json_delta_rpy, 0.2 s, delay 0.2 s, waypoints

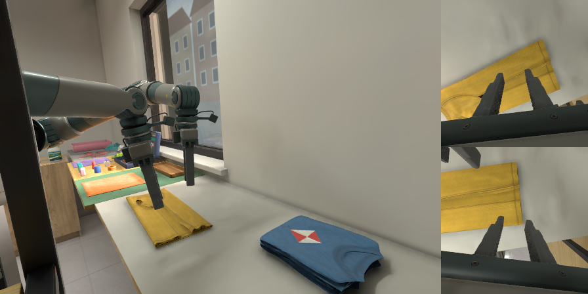R 659 -89 124, 13 10 -99, 39 -92 -4, 42. L 713 49 133, -4 -2 -100, 35 -94 0, 42. Base. Camera 895 -642 353, -11 98 -17, 99 10 -6

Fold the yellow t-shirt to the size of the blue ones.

{"right": {"position": {"x": -5.5, "y": -2.2, "z": -15.0}, "rotation": {"roll": -1.4, "pitch": -1.2, "yaw": 11.3}}, "left": {"position": {"x": 22.8, "y": -34.3, "z": -17.4}, "rotation": {"roll": -0.5, "pitch": 1.1, "yaw": 12.5}}}
